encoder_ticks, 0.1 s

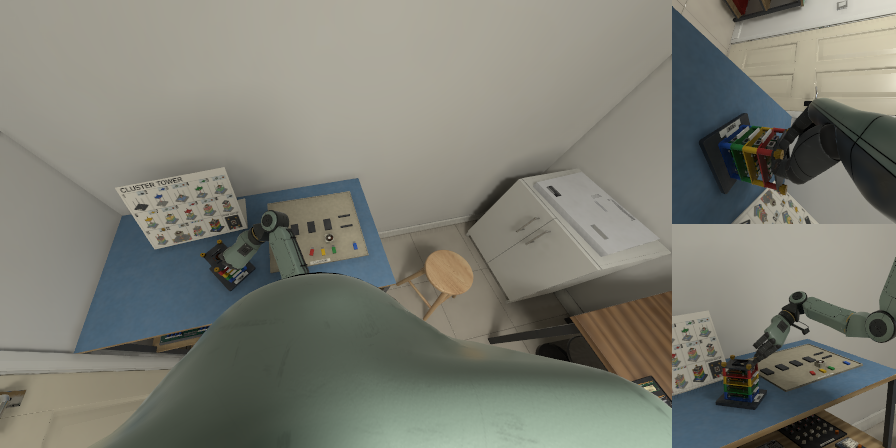R joints -13 10 91 57 -92 -138, 516 297 155, 44 57 -69, -79 62 1, 10, tips 19 36 149, 20 77 151, 7 53 90, -14 49 79. Torso joints 826. Base. Camera 97 -14 941, 52 -11 -85, -20 -98 0
1902,2164,3085,2692,996,482,10,19,36,149,20,77,151,7,53,90,-14,49,79,826,0,0,2048

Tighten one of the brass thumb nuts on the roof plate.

1901,2165,3084,2690,998,483,2,19,40,149,22,70,151,7,53,90,-14,49,79,826,0,0,2048
